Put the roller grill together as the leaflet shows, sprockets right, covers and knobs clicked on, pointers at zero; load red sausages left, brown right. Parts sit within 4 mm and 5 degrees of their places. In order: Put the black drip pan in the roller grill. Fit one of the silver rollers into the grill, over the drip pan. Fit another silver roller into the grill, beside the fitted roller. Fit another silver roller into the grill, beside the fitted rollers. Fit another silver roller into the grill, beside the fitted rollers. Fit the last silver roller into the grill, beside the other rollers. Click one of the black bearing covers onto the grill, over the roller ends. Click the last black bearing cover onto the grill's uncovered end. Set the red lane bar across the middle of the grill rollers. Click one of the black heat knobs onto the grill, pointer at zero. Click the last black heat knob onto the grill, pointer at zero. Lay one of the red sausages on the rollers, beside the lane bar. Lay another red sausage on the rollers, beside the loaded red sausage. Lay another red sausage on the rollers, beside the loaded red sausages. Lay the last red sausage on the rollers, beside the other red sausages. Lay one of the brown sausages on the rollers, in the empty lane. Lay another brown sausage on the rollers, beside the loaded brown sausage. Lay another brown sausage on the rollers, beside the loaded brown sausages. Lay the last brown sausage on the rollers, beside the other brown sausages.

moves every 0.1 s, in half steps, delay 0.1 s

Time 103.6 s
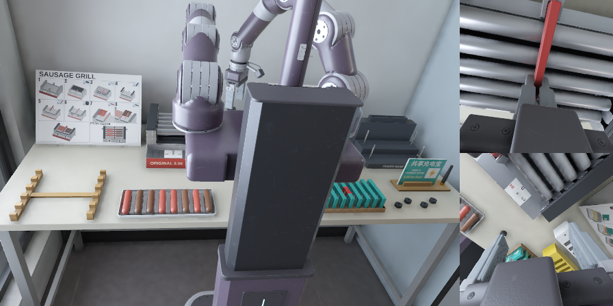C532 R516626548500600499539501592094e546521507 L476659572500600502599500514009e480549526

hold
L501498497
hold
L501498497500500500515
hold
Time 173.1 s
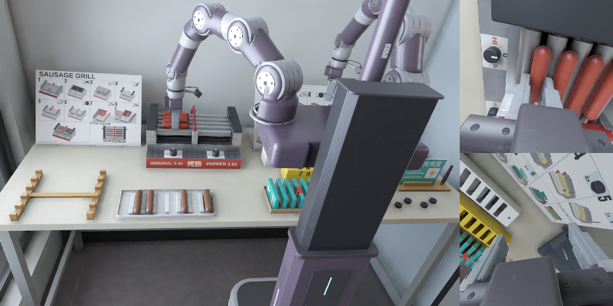C532 R619626591500600500539500592094e625522540 L458660556499600502486498599023e488548524

hold
L501496497
L501492497
L501470497
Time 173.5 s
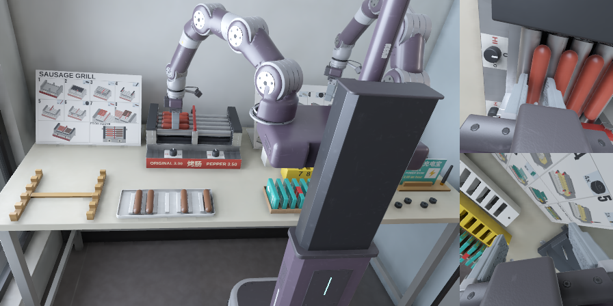C532 R619626591500600500539500592094e625522540 L458660556499600502486498599027e488548524

L503448497500498500500
L511446482500488500503
L522458462499476498500
L531476446499468498500
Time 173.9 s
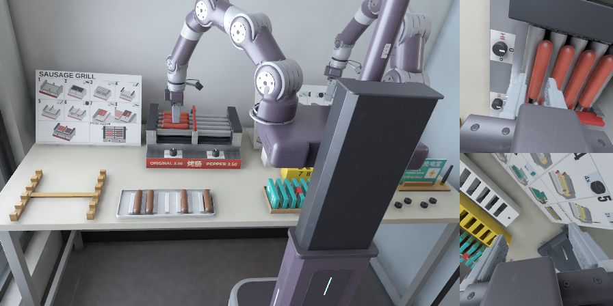C532 R619626591500600500539500592094e625522540 L460651552499600502477498597030e490538520

L535490439499464498500
L536498436497462499500
Re501504502 L536500436498462501500e501474483
L537504438498462501500
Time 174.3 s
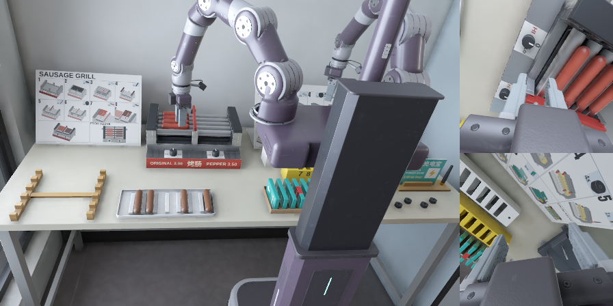C532 R619626591500600500539500592094e625522540 L466650539499600502452498588030e491532515

L536510436500460500500
L536518436499460498500
L536522436497462499500
L537524438498462501500
